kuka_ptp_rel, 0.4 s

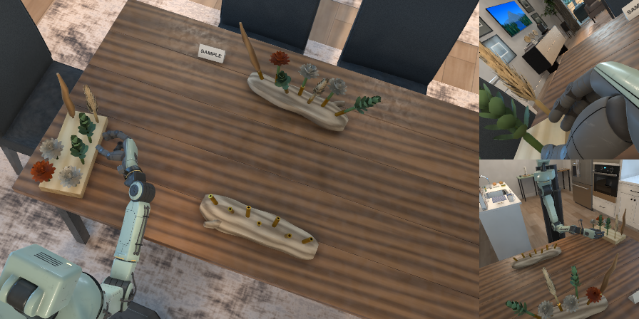R joints -40 13 99 53 -51 33, 434 556 95, -45 86 -24, 89 46 0, 30, tips 20 32 148, 30 81 150, 8 80 149, -13 48 80. Torso joints 466. Camera 146 -364 1746, 35 31 -89, 78 -62 9

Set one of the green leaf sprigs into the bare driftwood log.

PTP_REL {A1 -0.02, A2 0.12, A3 0.32, A4 -0.29, A5 -0.25, A6 0.45}
SET_torso({t1 -21.6})
